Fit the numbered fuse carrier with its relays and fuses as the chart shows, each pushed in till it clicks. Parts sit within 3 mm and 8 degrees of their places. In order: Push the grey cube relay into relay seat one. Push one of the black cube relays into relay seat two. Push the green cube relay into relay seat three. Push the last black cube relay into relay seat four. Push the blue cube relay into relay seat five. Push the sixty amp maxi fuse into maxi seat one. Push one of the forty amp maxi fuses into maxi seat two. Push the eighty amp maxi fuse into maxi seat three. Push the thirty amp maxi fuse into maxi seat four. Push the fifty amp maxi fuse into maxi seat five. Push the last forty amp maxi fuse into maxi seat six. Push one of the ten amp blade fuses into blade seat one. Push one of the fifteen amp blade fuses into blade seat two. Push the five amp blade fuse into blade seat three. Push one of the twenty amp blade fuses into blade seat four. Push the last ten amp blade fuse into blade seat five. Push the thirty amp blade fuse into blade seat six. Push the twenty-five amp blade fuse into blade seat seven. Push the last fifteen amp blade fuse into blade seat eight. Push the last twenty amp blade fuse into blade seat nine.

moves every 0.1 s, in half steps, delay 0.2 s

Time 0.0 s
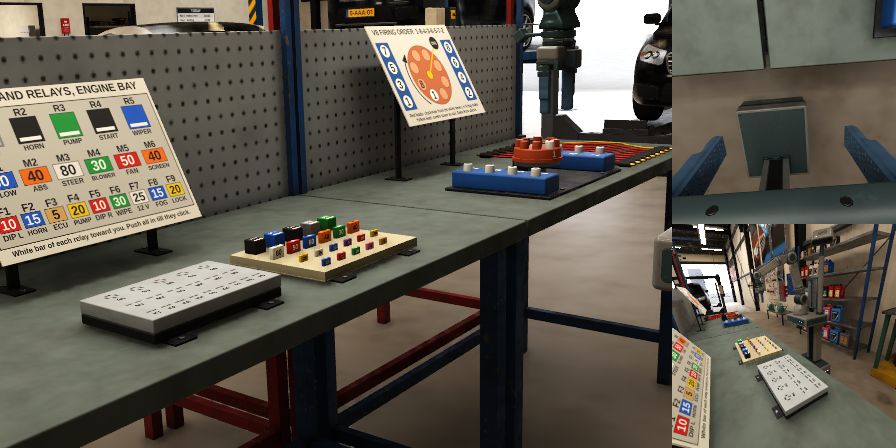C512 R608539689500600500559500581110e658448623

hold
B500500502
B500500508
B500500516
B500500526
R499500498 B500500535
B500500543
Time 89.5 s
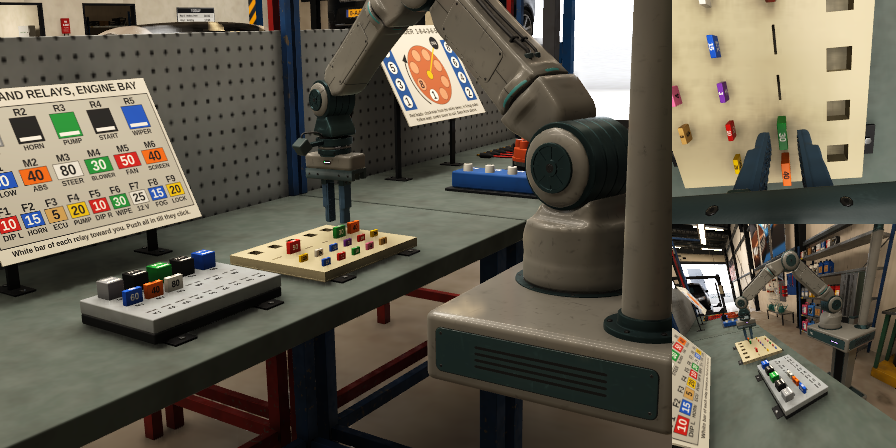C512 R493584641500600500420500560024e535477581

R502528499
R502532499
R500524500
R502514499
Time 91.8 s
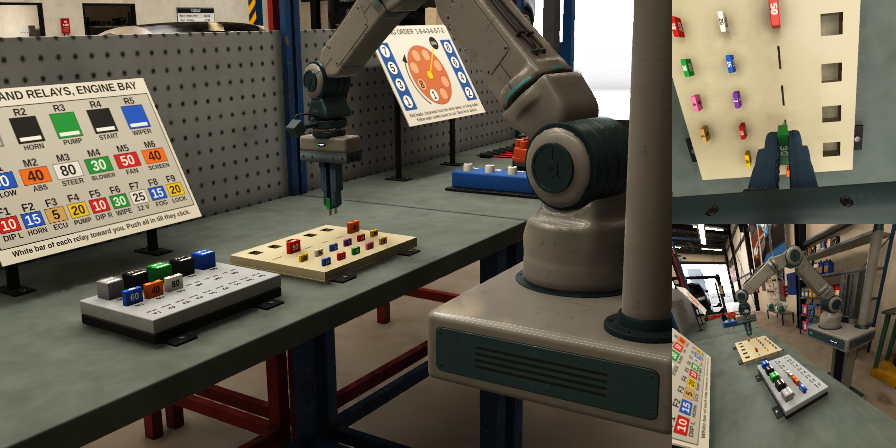C512 R490574635500600500420500560008e537472576

R441496405
R439500403
R439500406e474490452
R441500405
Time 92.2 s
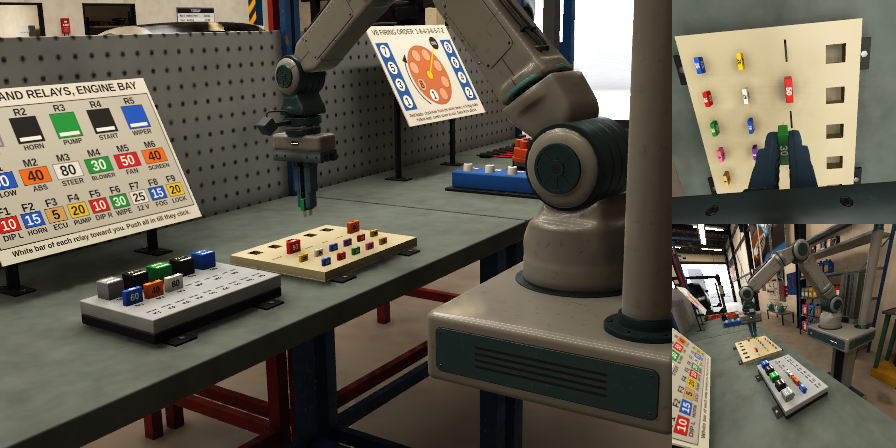C512 R479571617500600500420500560008e534467567

R441500405
R441500405
R439498406
R439500406
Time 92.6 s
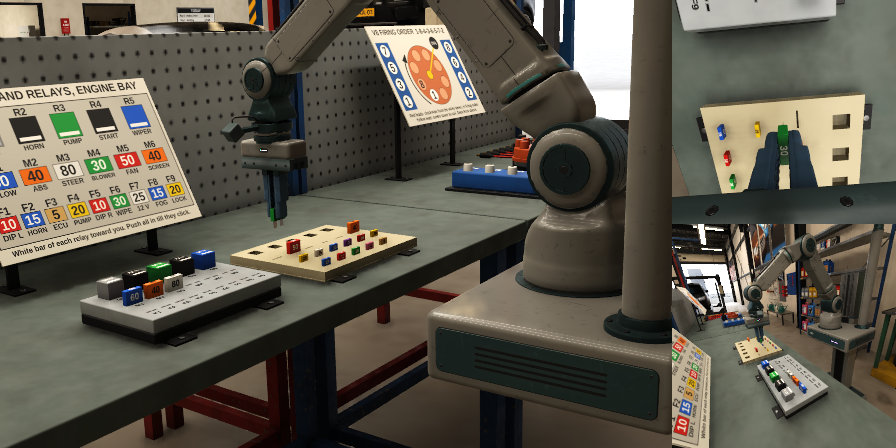C512 R467571598500600500420500560008e529466558

R438500404
R441500405
R441502405
R440504407
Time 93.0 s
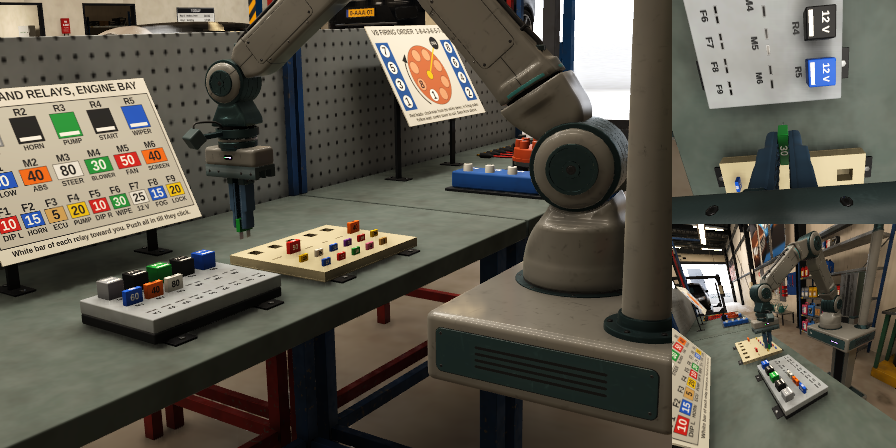C512 R455571578500600500420500560008e524466550

R443512415
R452520426
R468530444
R477534462
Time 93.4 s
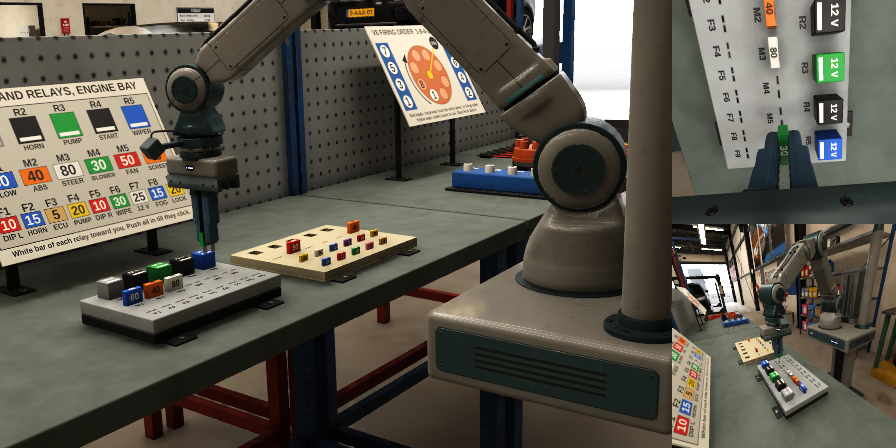C512 R444573560500600500420500560008e518469543

R488534481e478516487
R494528492e486512491
R500516497
R500506500
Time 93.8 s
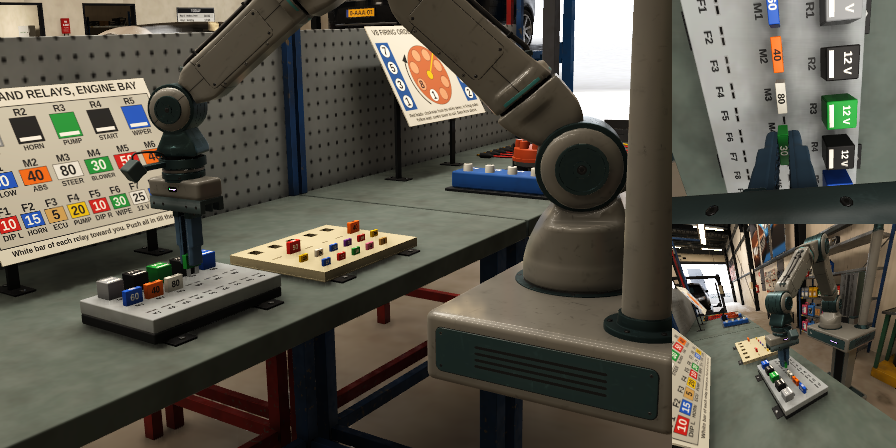C512 R439579553500600500420500560008e512473539

hold
R500500500
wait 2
R501502502
R500508503
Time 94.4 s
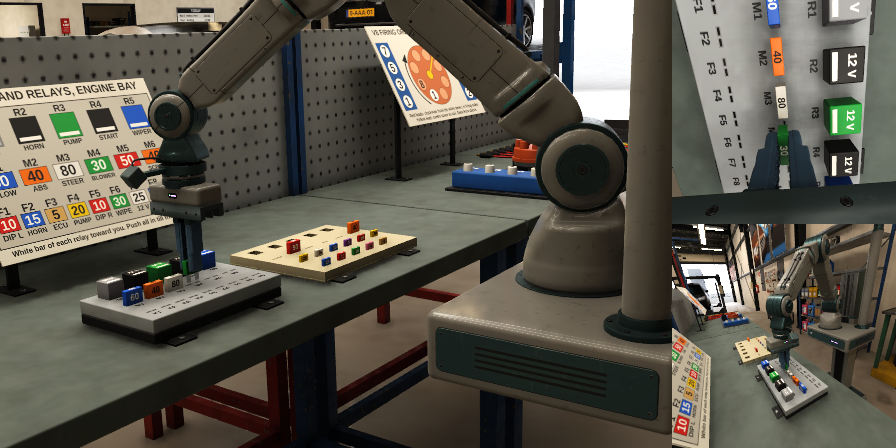C512 R439581553500600500420500560008e511474539

R500514503
R500518500
R502522499
R502524499
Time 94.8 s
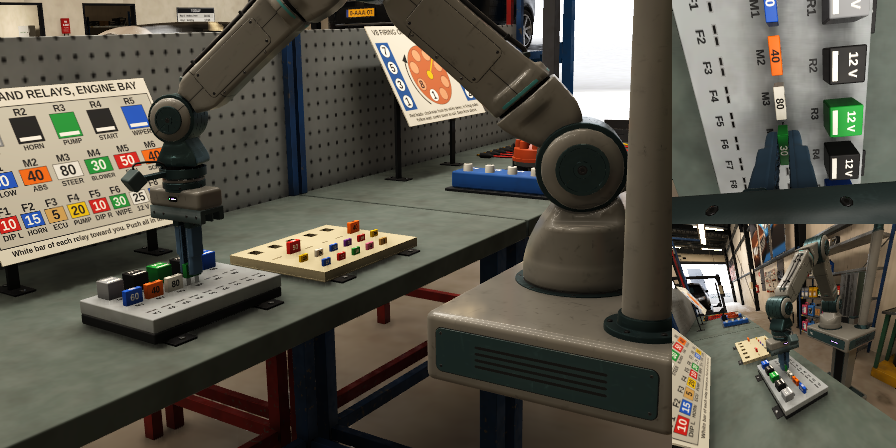C512 R439583553500600500420500560008e511474539

R502526499
R502524499
hold
R502510499
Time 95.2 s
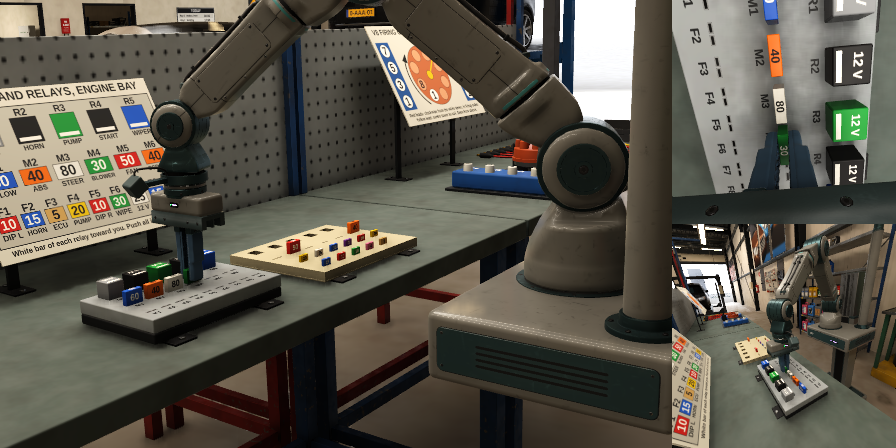C512 R439585553499600500420500560008e510475539

R500502500
R500498500
hold
hold
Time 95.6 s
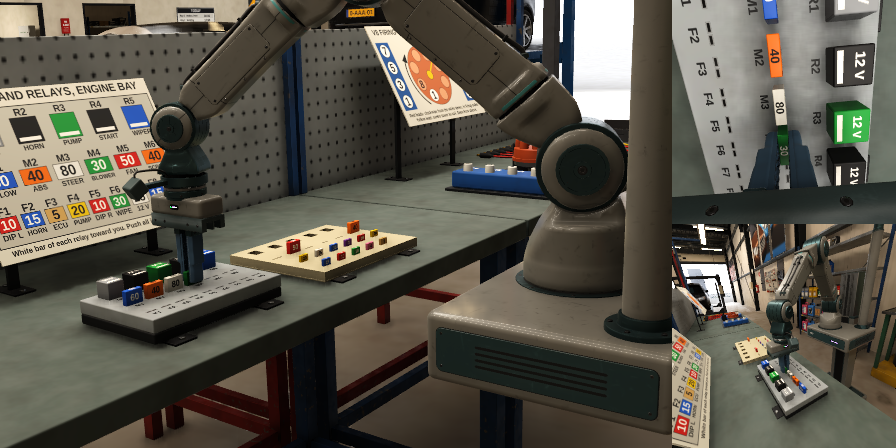C512 R439585553500600500420500560008e510476540

R502498499502500499516
hold
hold
hold
hold
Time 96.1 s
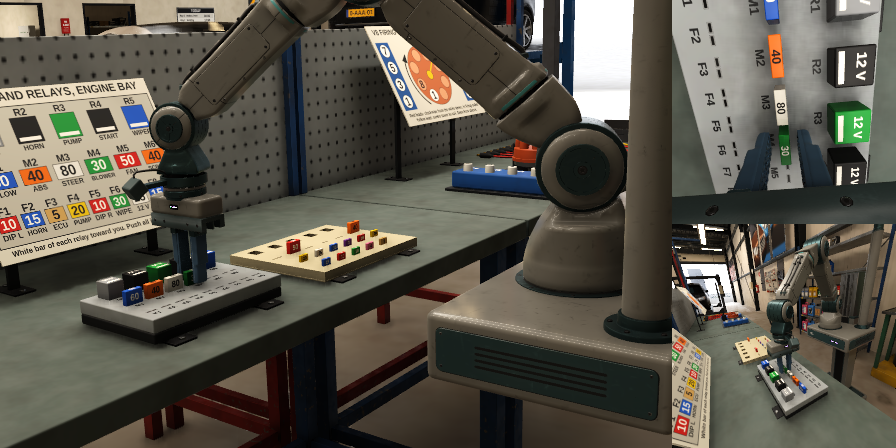C512 R439585553500600500420500560024e510475539

hold
R500484500
R501470504
R508462517
R521468534
R535476559
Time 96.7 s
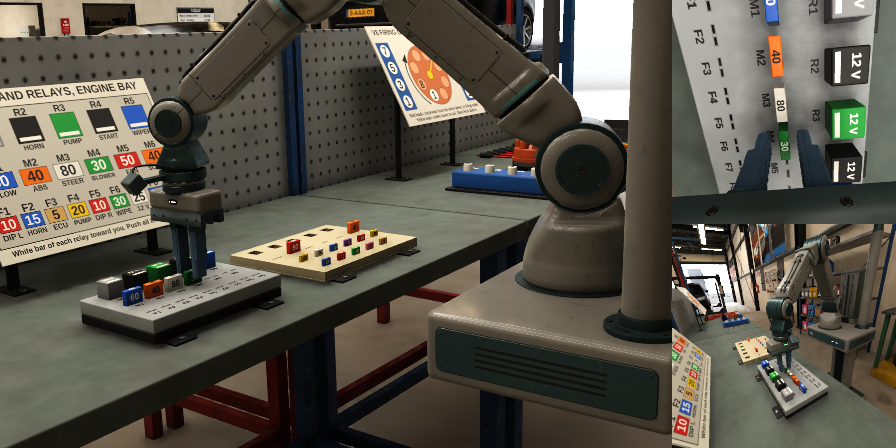C512 R439582553500600500420500560024e511474539

R546484578
R550490590
R553496593
R554498592
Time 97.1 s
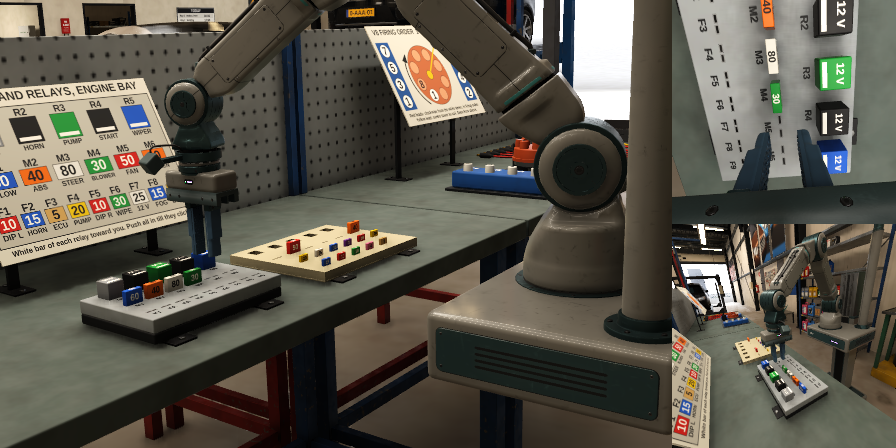C512 R445577564500600500420500560024e516470543

R554498592
R553498590
R554502592
R554502592
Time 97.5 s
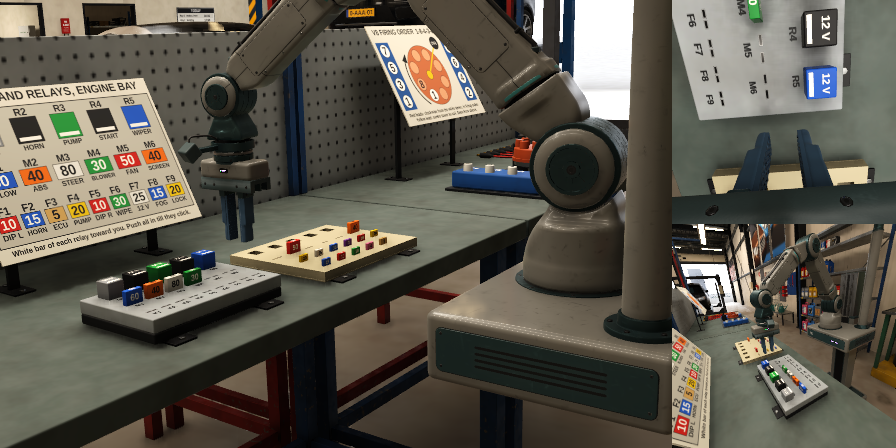C512 R456576582500600500420500560024e522468552

R553504590
R547510582e514508535
R541516572e508512534
R530522553500500500500e503514528
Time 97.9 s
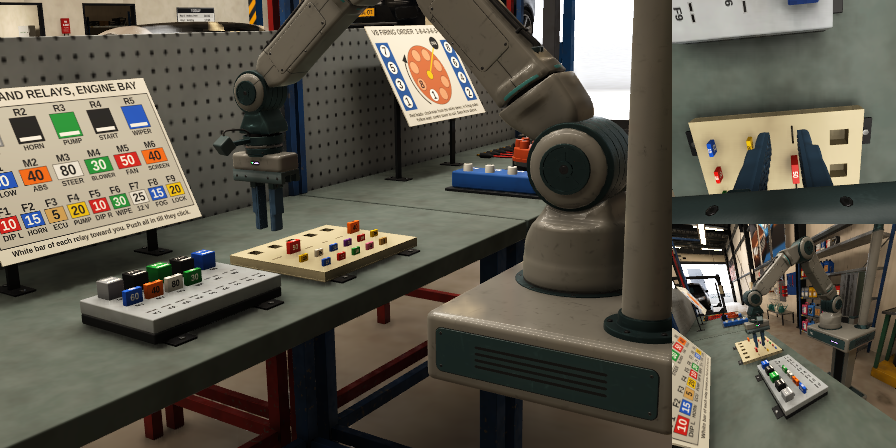C512 R466577601500600500420500560024e527469560

R520526537
R512528519
R504522509
hold
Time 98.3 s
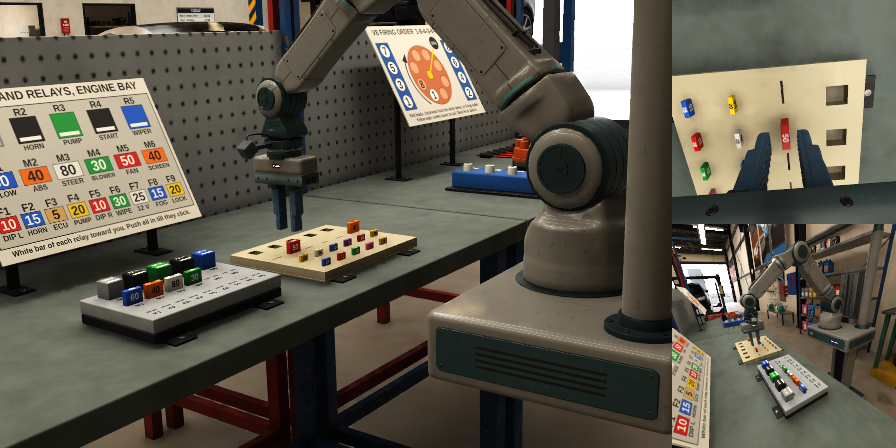C512 R473581613500600500420500560024e527472566

hold
R500500500
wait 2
R502514499
R502528499
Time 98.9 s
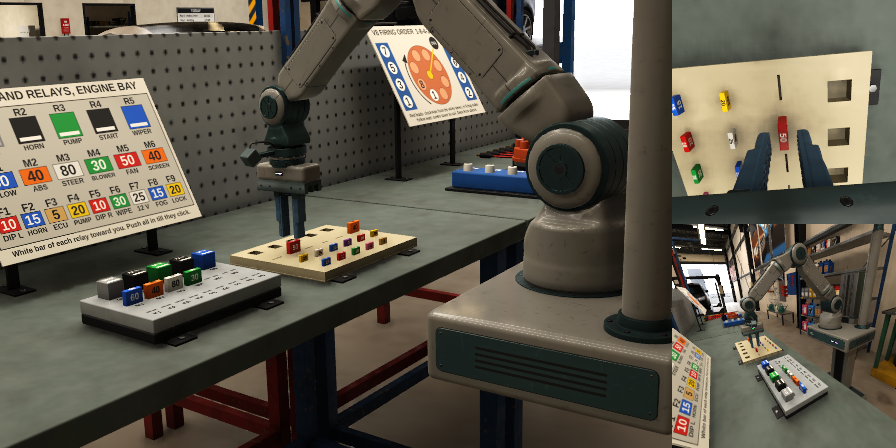C512 R473584614500600500420500560024e527473568

R502532499
R500524500
R500514500
hold
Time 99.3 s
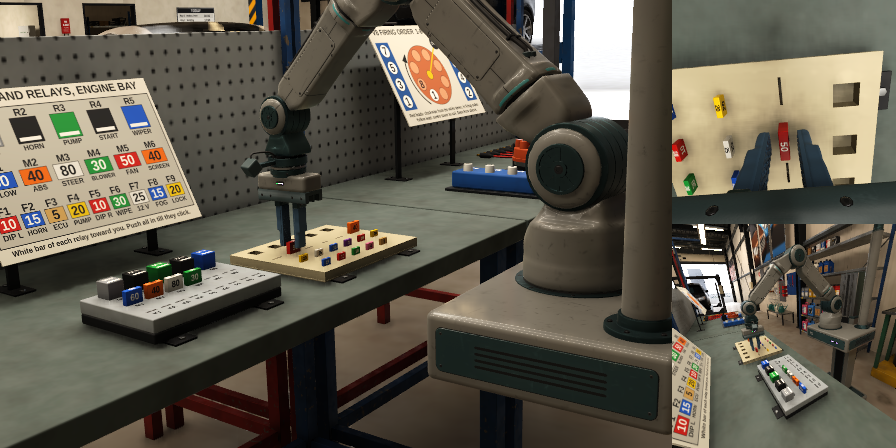C512 R473589614501600500420500560024e525475569

hold
R500500500500500500485
hold
hold
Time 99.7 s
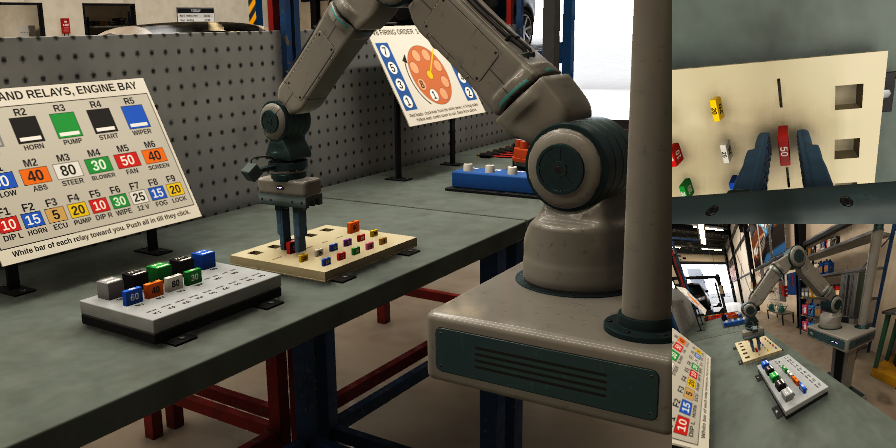C512 R473590614500600500420500560024e525475569

R500500500500500500497
hold
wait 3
R500474500500500500497
R499448498
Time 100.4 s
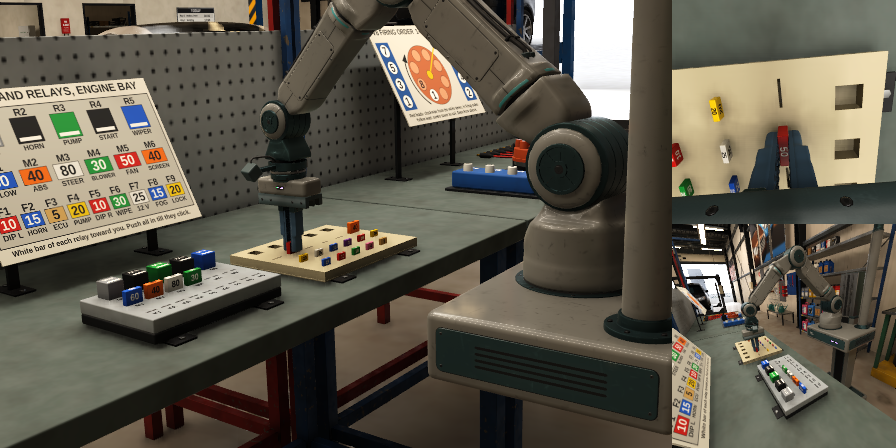C512 R473590614501600500420500560008e525476569

R495426494
R490428480
R476442455
R463458430
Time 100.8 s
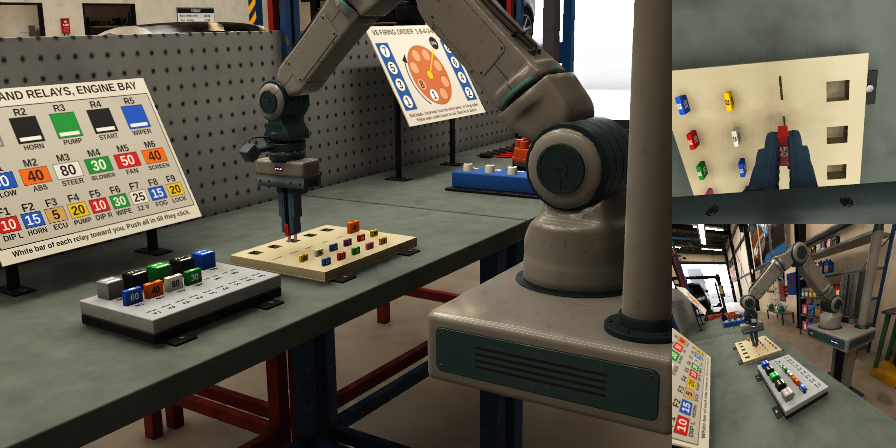C512 R473580613500600500420500560008e528472567

R450476410
R445488401
R443496398
R443498398
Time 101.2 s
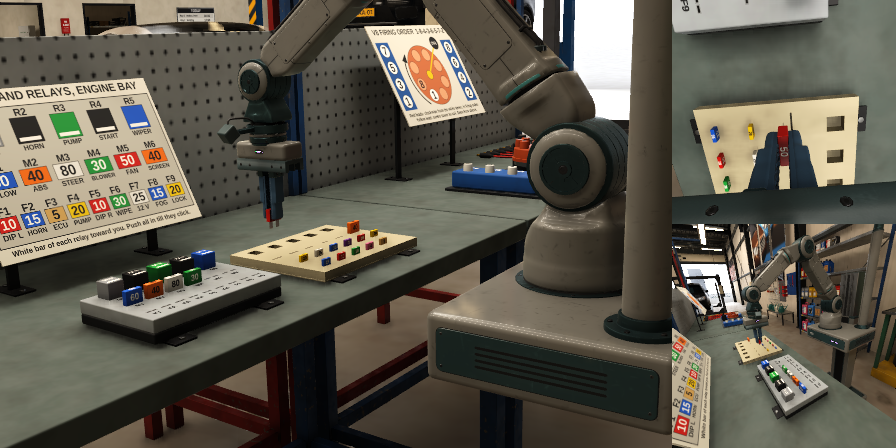C512 R465572598500600500420500560008e528467559

R443502398e472502453
R444506399e471506454
R450512407e470510460
R457520423
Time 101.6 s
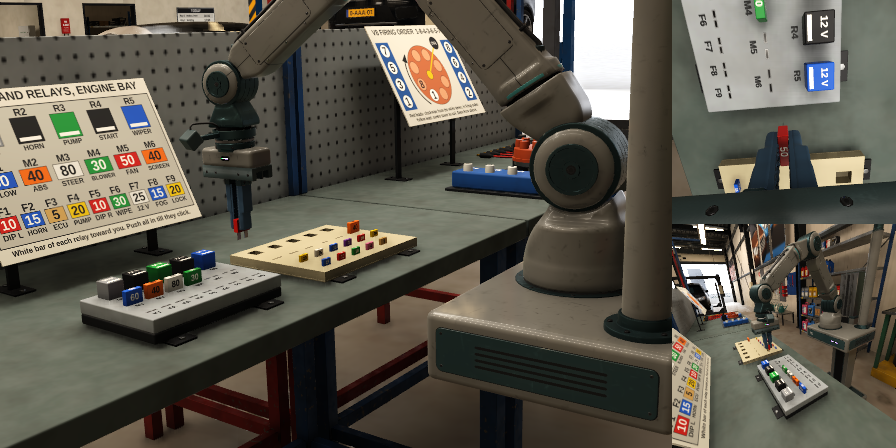C512 R454572578501600500420500560008e524467550

R468530441
R477536460
R489534478
R496526491
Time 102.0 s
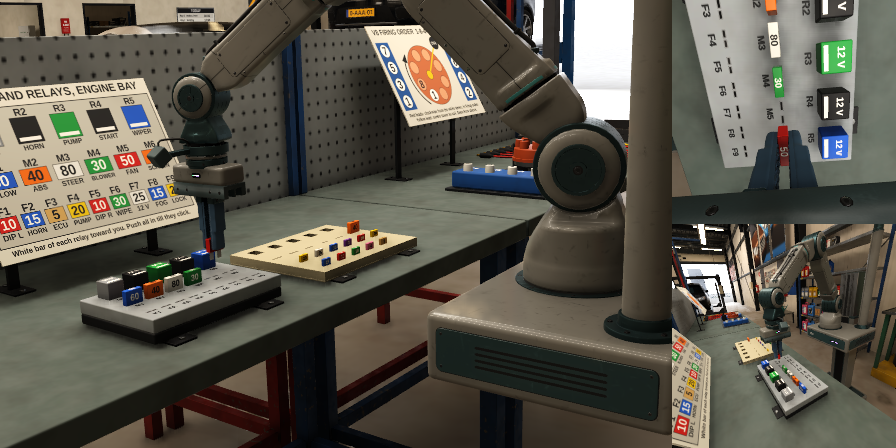C512 R446577563501600500420501560008e518469543

R500516497
hold
hold
hold
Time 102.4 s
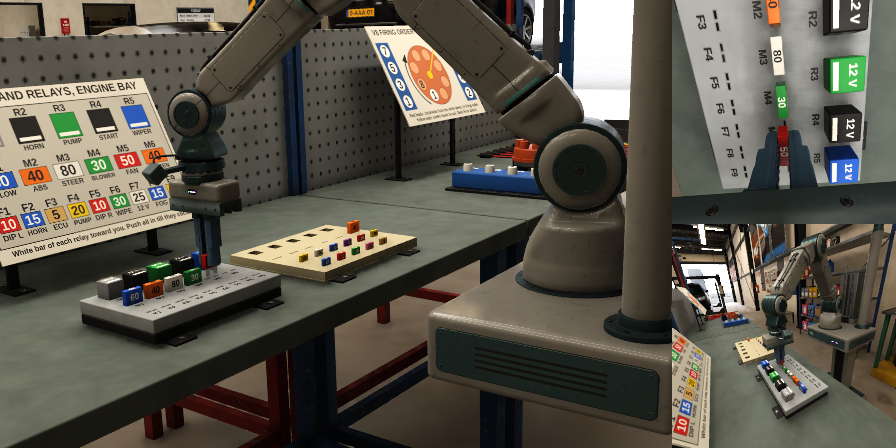C512 R445581561501600500420501560008e515472543

R498502501
R498504501
R498510501
R501514502
R501520502
R500524500
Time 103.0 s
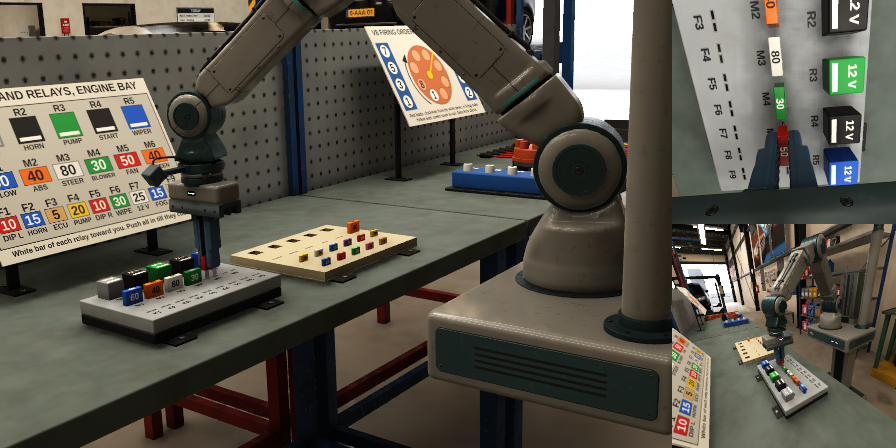C512 R445582561500600500420500560008e514472543

R500526500
R500524500
R500524500
R500516500
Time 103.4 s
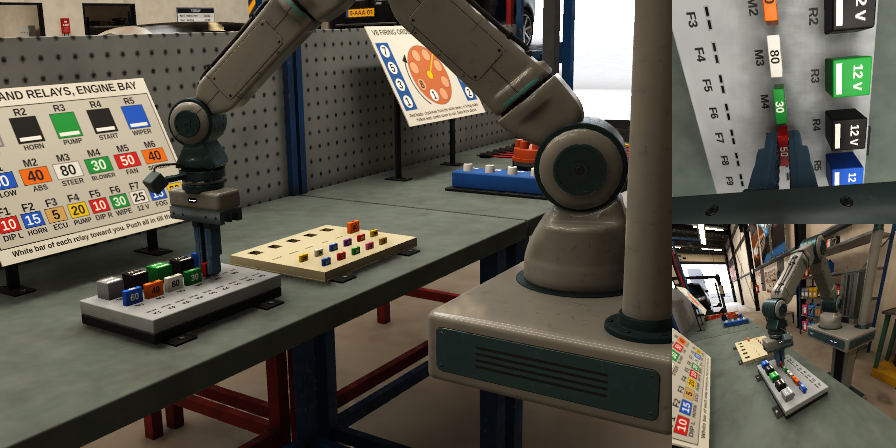C512 R445585561500600500420500560008e513473544

R500506500
R500500500
R500498500
hold
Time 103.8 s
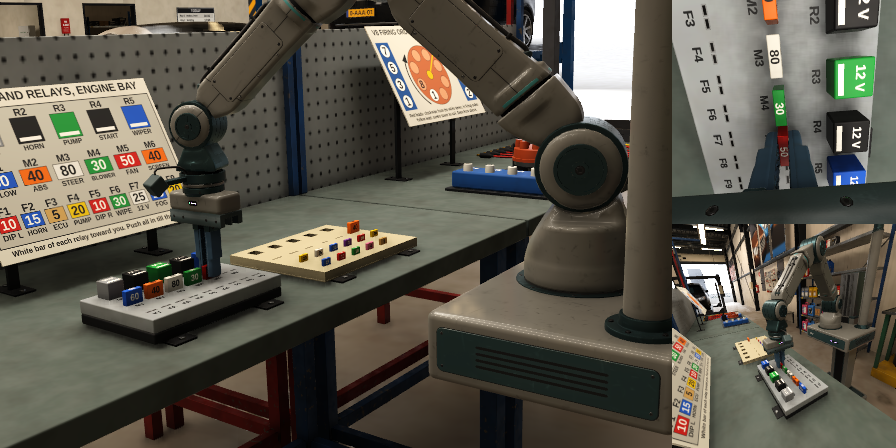C512 R445586561500600500420500560008e513474544

hold
hold
R500498500500500500516
hold
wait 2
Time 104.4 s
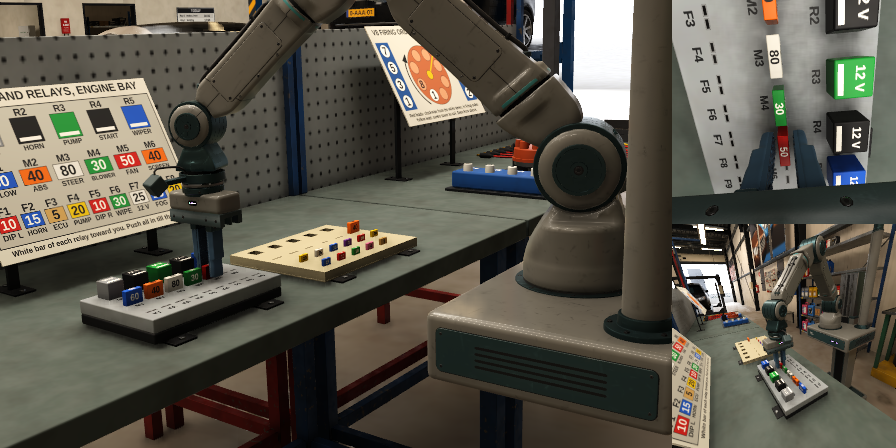C512 R445585561500600500420500560024e513474544

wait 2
R500484500
R502470503
R512462519
R526468538
R543474567
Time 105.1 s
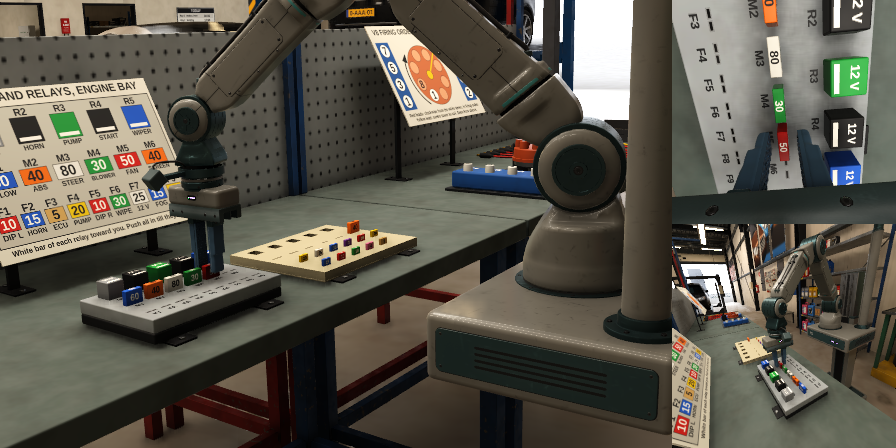C512 R445582561500600500420500560024e514472543

R556482588
R564490602
R565496603
R565498603
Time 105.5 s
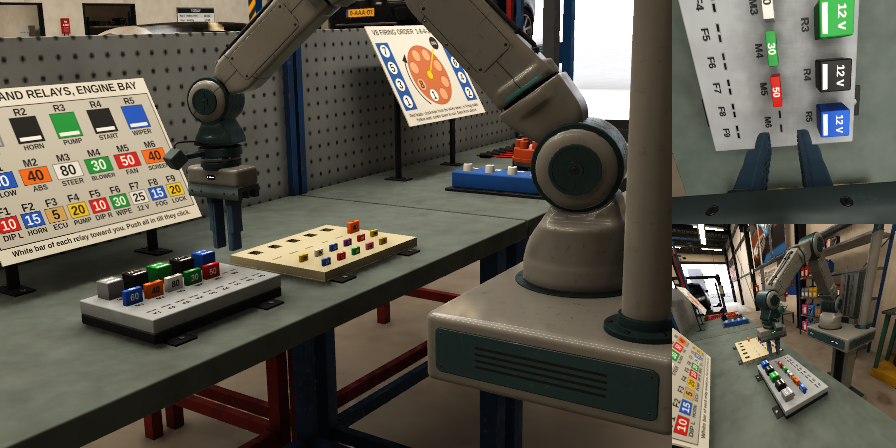C512 R452577573500600500420500560024e520468548

R567498602e527496540
R567500602e526500538
R565500603e527504542
R565500603e528508547
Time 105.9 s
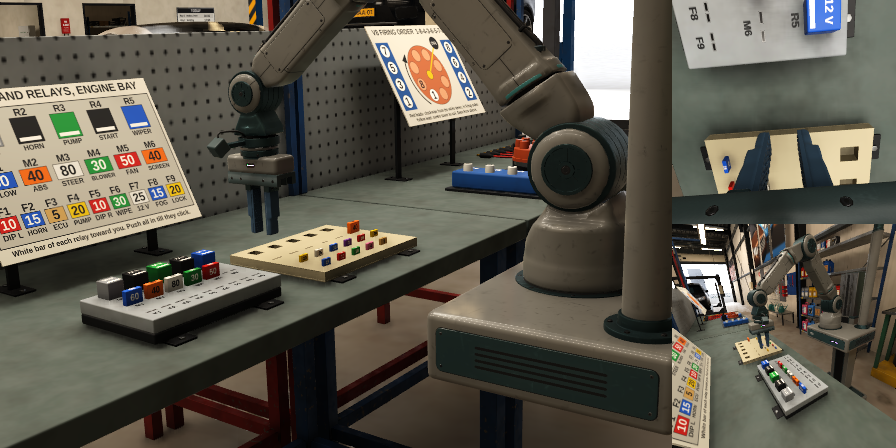C512 R465576594500600500420500560024e527467557

R567500605e526508548
R565500603e525512549
R565500603e525516549
R567502602500500500500e526520551
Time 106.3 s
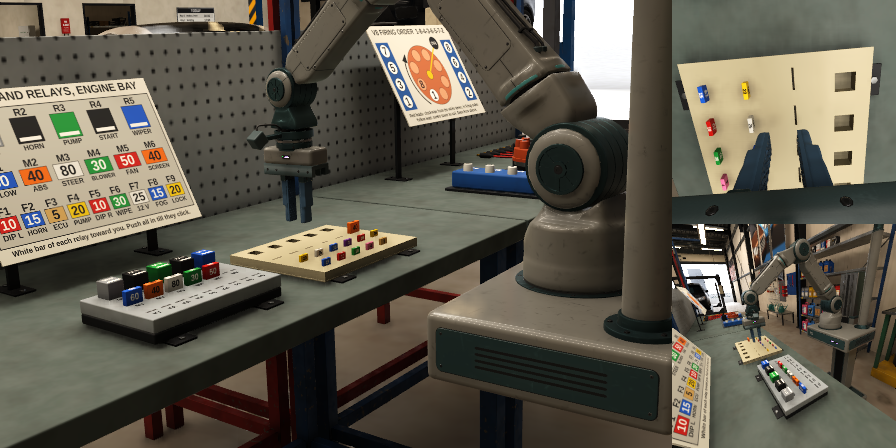C512 R478576615500600500420500560024e532468566

R566504601e524524552
R560510593e520526550
R550516580
R537522560
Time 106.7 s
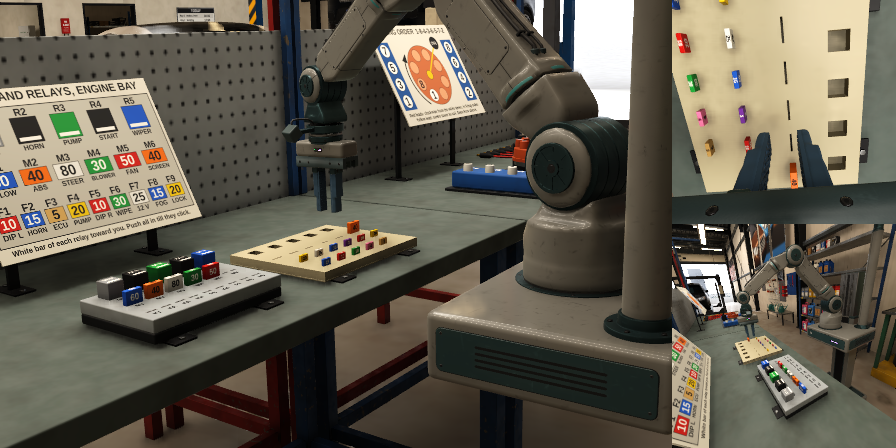C512 R491577636500600500420501560024e537472576

R526528541
R514526522
R507522510
hold
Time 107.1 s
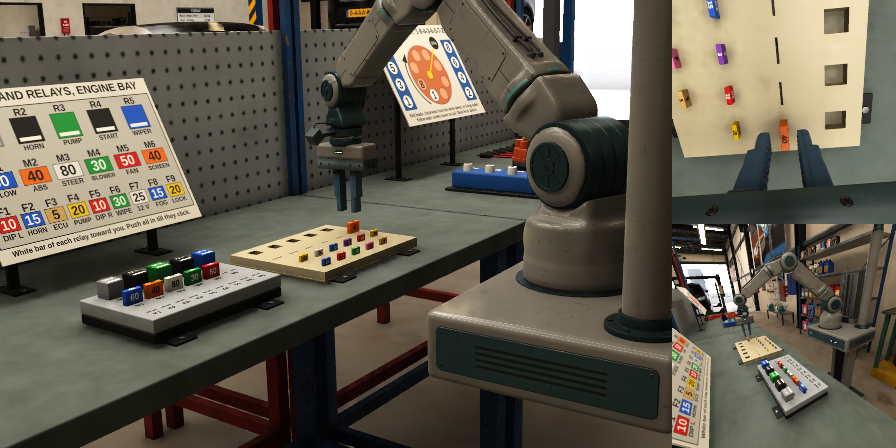C512 R499581649500600500420500560024e539478585

R500504500
hold
hold
R500514500
R500528500
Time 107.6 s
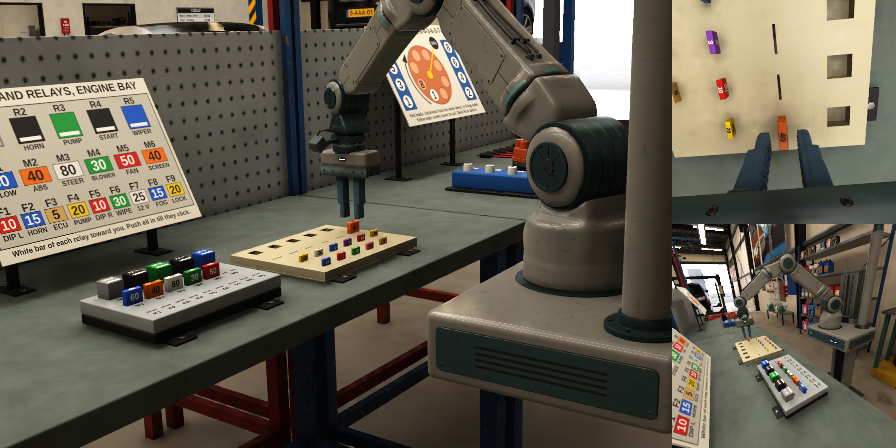C512 R500584650500600500420500560024e539479586

R500532500
R500524500
R502514499
hold
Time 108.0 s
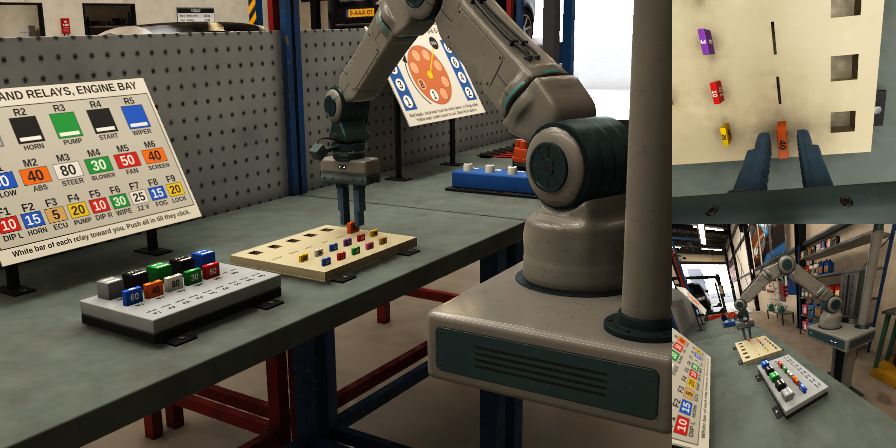C512 R500588650501600500420501560024e538481587

R500502500
R500500500500500500485
hold
hold
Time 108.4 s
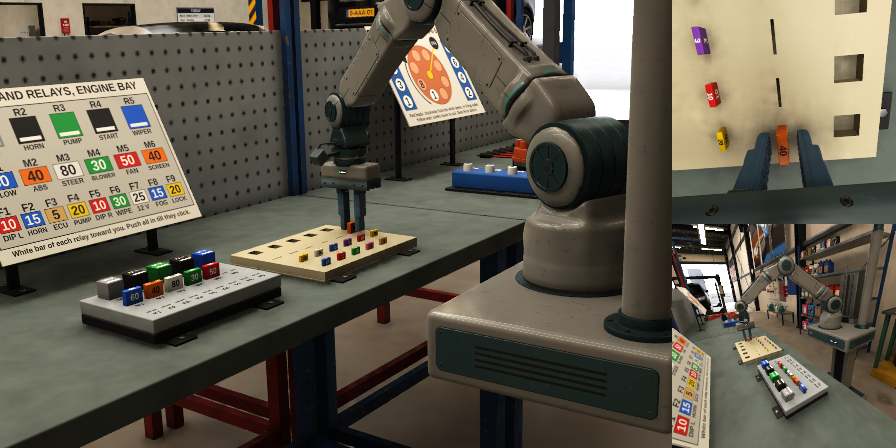C512 R500590650500600500420500560024e538482588

R500500500500500500497
hold
hold
hold
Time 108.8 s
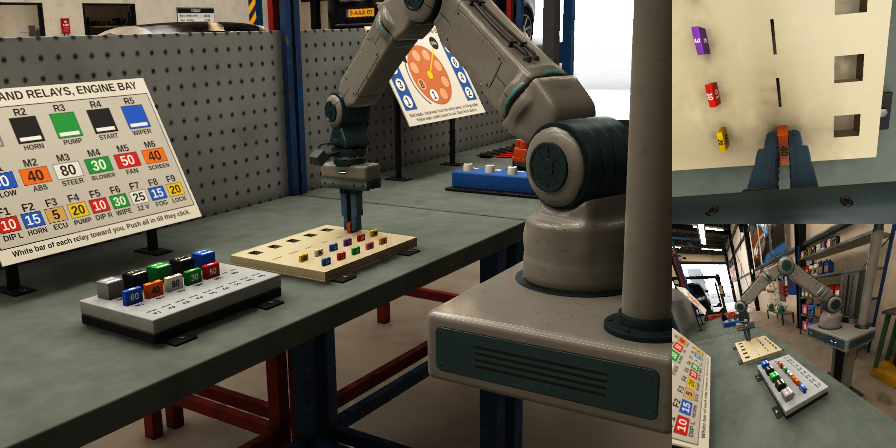C512 R500590650501600500420500560008e538482588

hold
R500474500500500500497
R499448498
R494426492
R488426481
R472440459
R458458434
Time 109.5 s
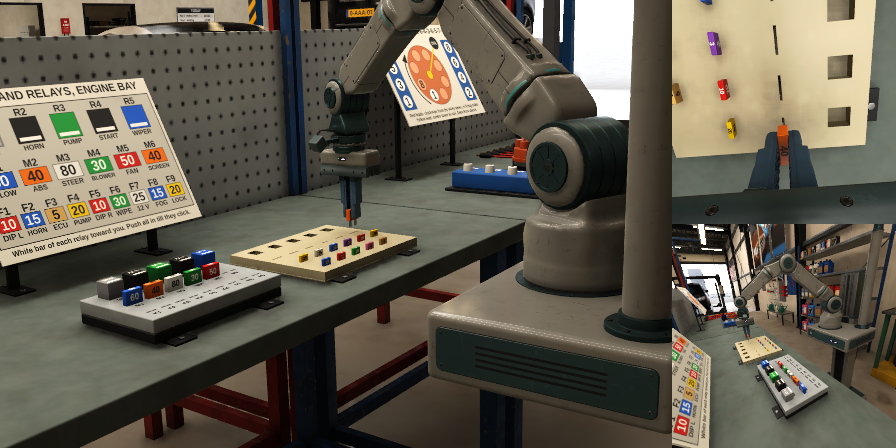C512 R500581649501600500420500560008e540478585

R447478413
R441488405
R438496401
R437498400
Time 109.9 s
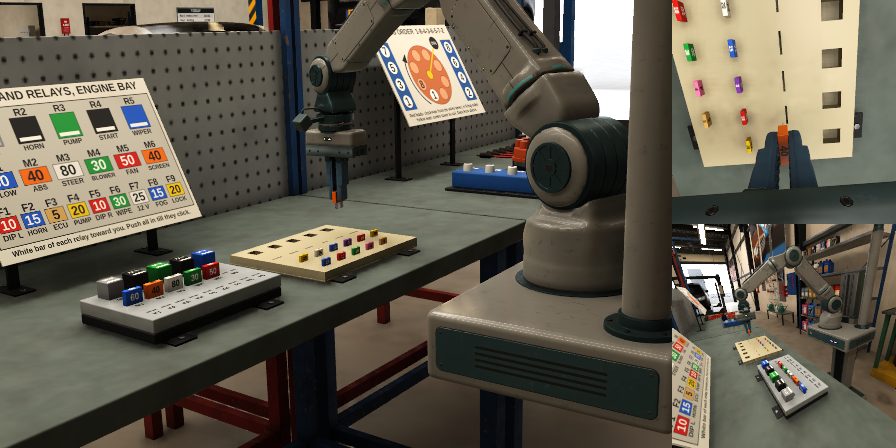C512 R493572638500600500420500560008e539471576

R437500400e473484448
R438498401
R438500401
R438500401
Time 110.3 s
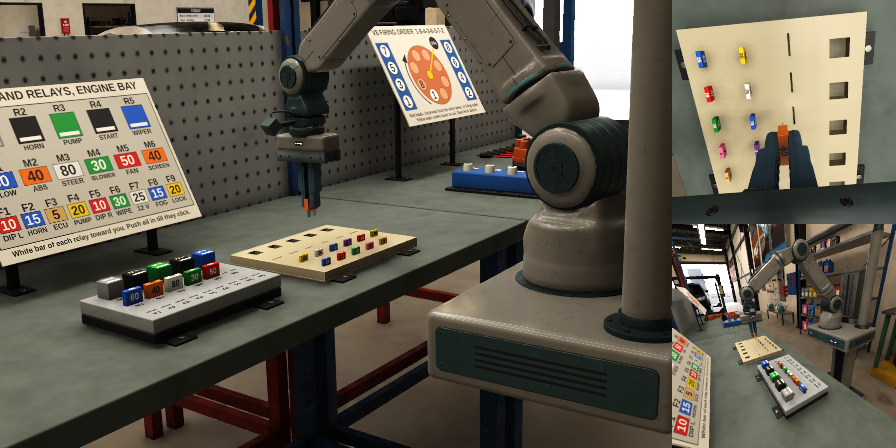C512 R480572618500600500420500560008e535467566

R438500401
R437500400
R438502401
R439504403
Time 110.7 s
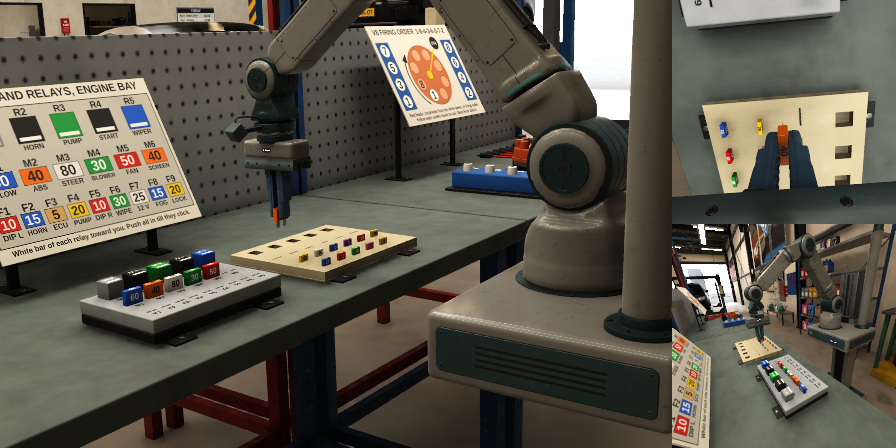C512 R468572598500600500420500560008e530465557

R445512411
R451520422
R464530442
R476536461
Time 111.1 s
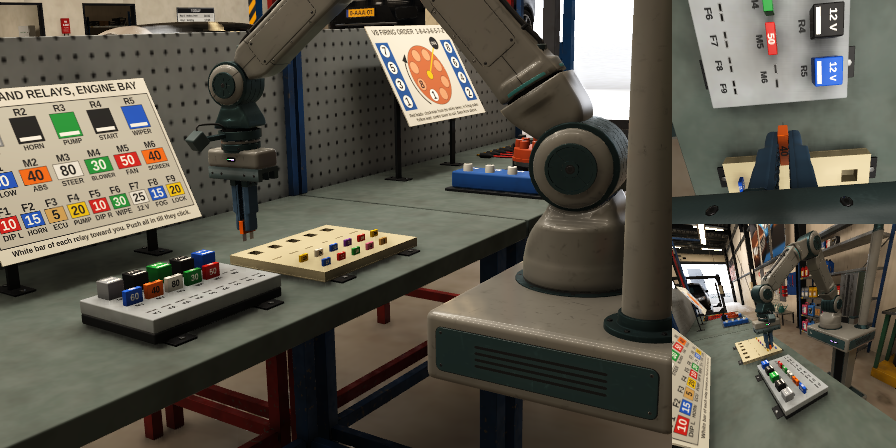C512 R456573578501600500420501560008e524466550

R487534480
R494528492
R499516498
hold
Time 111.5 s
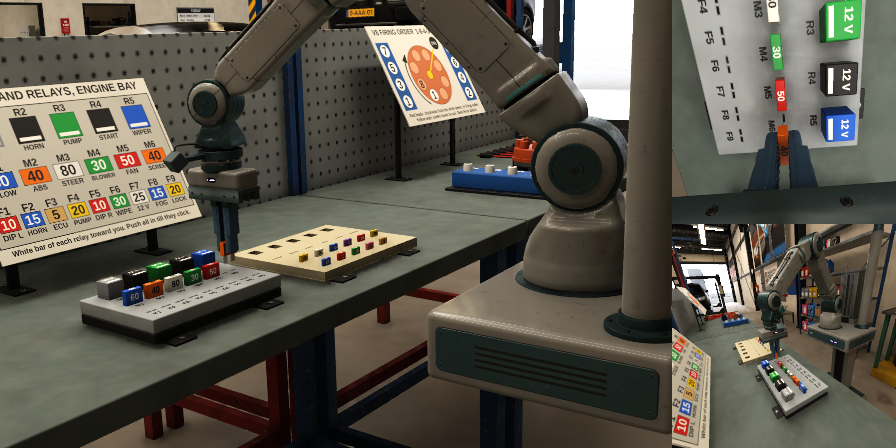C512 R451579569501600500420501560008e519469547

hold
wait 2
R500502500
R498504501
R498510501
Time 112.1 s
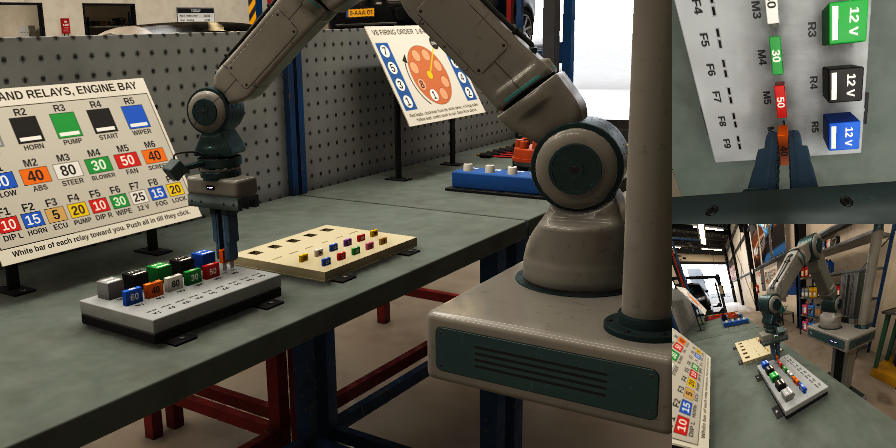C512 R451581569500600500420501560008e518470548

R500514500
R502520499
R500524500
R500526500
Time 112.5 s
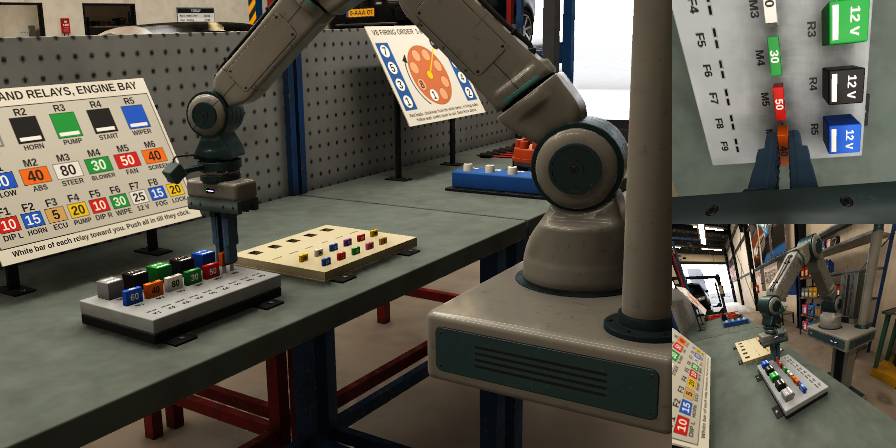C512 R451583569500600500420501560008e517471548

R500524500
R500524500500500500500
R500516500
R500508500
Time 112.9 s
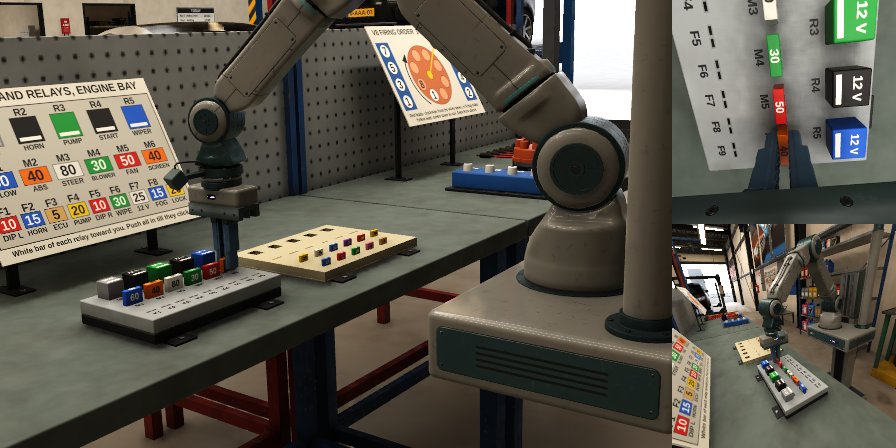C512 R451585569500600500420500560008e516472548

R500500500
R500498500
hold
hold
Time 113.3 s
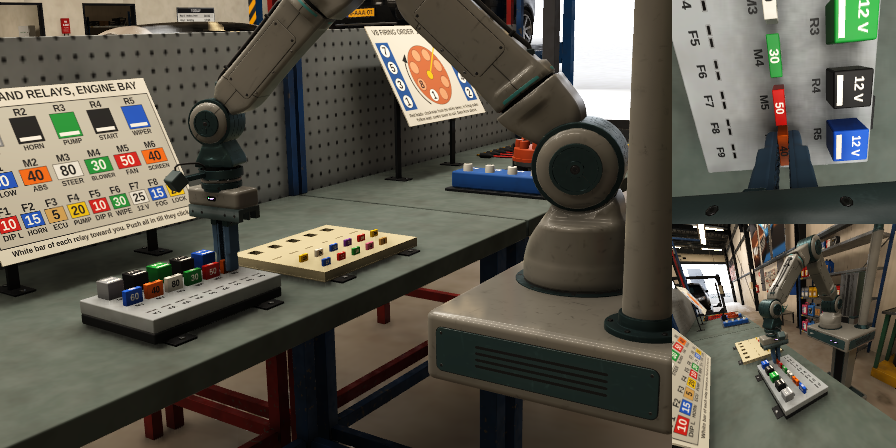C512 R451585569500600500420500560008e516472548

R500498500500500500516
hold
hold
hold
hold
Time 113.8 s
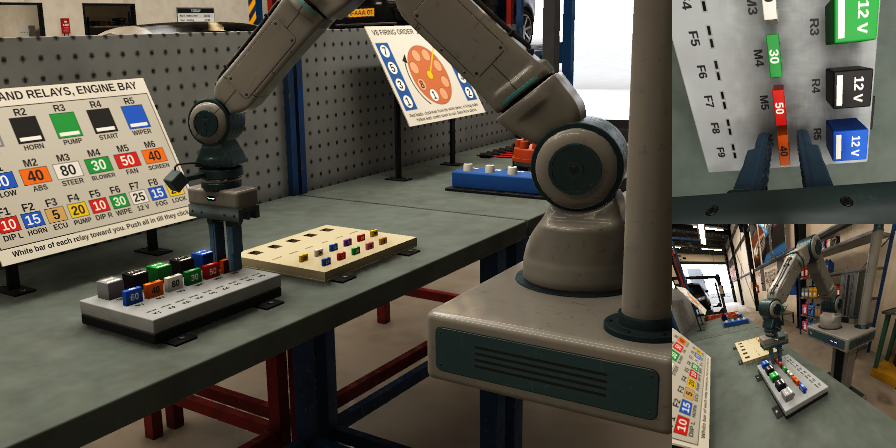C512 R451585569500600500420500560024e516472548

hold
R500484500
R502470503
R517462512
R538468524e532474496
R564476542
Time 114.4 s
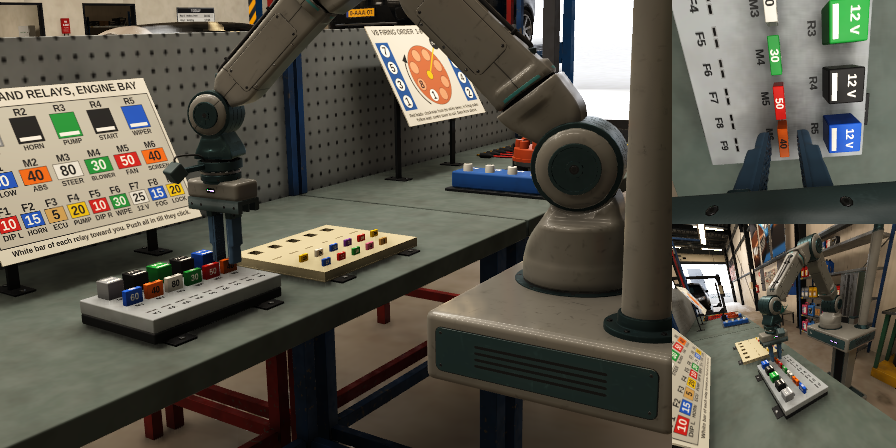C512 R451581569500600500420500560024e518470548

R584482555
R597490565
R599494565500500500497
R599500565
